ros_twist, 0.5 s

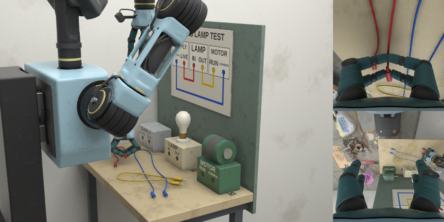R 285 15 477, 0 0 -100, 0 100 0, 112, tips 19 -66 131, 19 66 131, -19 66 131, -19 -66 131. L 373 378 27, 0 0 -100, 94 -33 0, 0, tips 19 4 109, 19 -7 109, -19 -11 107, -19 11 107. Base. Camera -307 -1123 635, 49 84 -25, 86 -50 0

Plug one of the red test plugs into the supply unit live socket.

right_twist: {linear: {x: 0.000, y: 0.000, z: 0.000}, angular: {x: 0.00, y: 0.00, z: 0.00}}
right_gripper: {position: 0.112}
right_thumb: {thumb_x: 0.000, thumb_y: 0.000, thumb_z: 0.000}
right_index: {index_x: 0.000, index_y: 0.000, index_z: 0.000}
right_middle: {middle_x: 0.000, middle_y: 0.000, middle_z: 0.000}
right_ring: {ring_x: 0.000, ring_y: 0.000, ring_z: 0.000}
left_twist: {linear: {x: 0.056, y: -0.006, z: 0.054}, angular: {x: 0.00, y: -0.02, z: 0.70}}
left_gripper: {position: 0.000}
left_thumb: {thumb_x: 0.000, thumb_y: 0.000, thumb_z: 0.000}
left_index: {index_x: 0.000, index_y: 0.000, index_z: 0.000}
left_middle: {middle_x: 0.000, middle_y: 0.000, middle_z: 0.000}
left_ring: {ring_x: 0.000, ring_y: 0.000, ring_z: 0.000}
cmd_vel: {linear: {x: 0.000, y: 0.000}, angular: {z: 0.000}}
